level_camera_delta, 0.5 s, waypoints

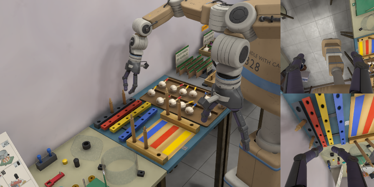R -124 820 1303, -29 93 -24, 54 -4 -84, 22, tips 0 -20 146, 0 19 146. L 178 565 660, 0 100 0, -56 0 83, 126, tips 0 75 146, 0 -74 147. Base. Camera 994, -4 54 84, 100 8 0

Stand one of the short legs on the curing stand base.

R412544525505552498501t500500500i500501500 L500500500500500500500 B500500500
